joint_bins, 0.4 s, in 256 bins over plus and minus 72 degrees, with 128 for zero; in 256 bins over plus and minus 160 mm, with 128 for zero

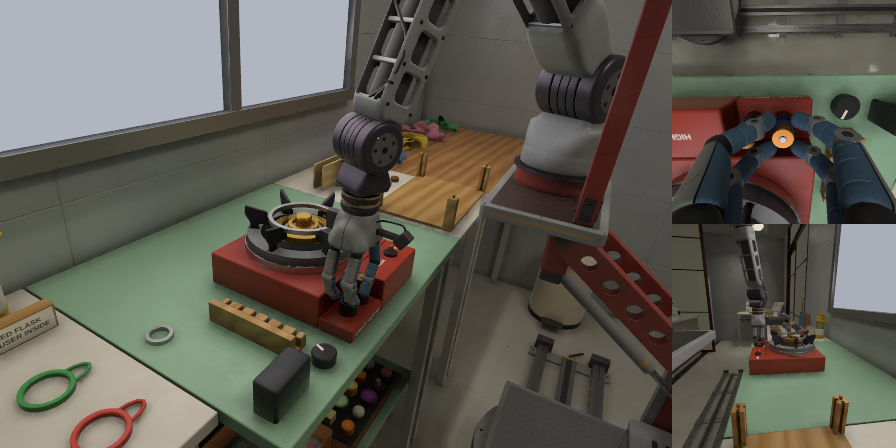R joints -63 46 113 -2 21 -25, 456 455 74, 2 1 -100, -1 100 1, 16, tips 19 -16 146, 18 16 146, -18 15 147, -18 -17 147. Torso joints 512. Base. Camera 184 1005 486, 44 -79 -43, -86 -51 6

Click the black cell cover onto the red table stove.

128 121 129 129 134 127 33 128 128 128 128 128 128 128 128 128 128 128 128 128 128 128 128
